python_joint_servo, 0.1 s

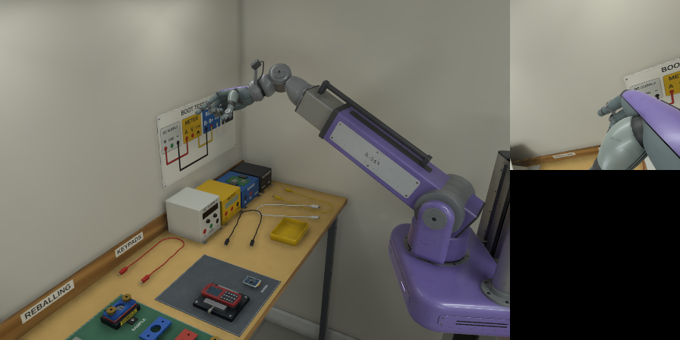R joints 32 116 80 45 -68 31, 670 -183 495, 50 73 -47, 80 -60 -7, 62, tips 15 -8 122, 16 102 119, 6 36 87, -9 31 78, -18 33 70. Torso joints 689. Base. Camera 442 953 845, 8 -91 -41, -100 -9 0
arm.servo_j([0.560, 2.028, 0.080, 0.783, -1.185, 0.544])
arm.gripper.move(0.062)
arm.move_thumb(0.015, -0.008, 0.122)
arm.move_index(0.016, 0.102, 0.119)
arm.move_middle(0.006, 0.036, 0.087)
arm.move_ring(-0.009, 0.031, 0.078)
arm.move_little(-0.018, 0.033, 0.070)
torso.move(0.689)
base.move(0.000, 0.000, 0.000)

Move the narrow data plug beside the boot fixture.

arm.servo_j([0.619, 2.014, 0.081, 0.794, -1.265, 0.421])
arm.gripper.move(0.049)
arm.move_thumb(0.015, 0.003, 0.122)
arm.move_index(0.015, 0.092, 0.122)
